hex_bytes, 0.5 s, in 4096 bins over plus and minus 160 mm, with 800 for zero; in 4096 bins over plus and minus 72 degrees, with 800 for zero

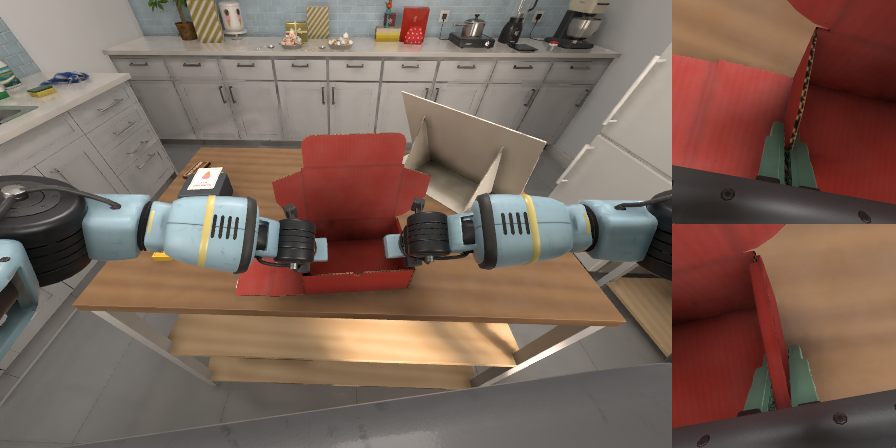R 163 505 390, 1 87 50, 100 -4 5, 11. L -78 511 378, -3 87 50, 100 0 6, 2. Base. Head -7 46. Camera 534, 0 72 70, 100 0 0

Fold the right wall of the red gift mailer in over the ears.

7F37E67FE7827FE7DFB09800800800800800800FFF800800800800800
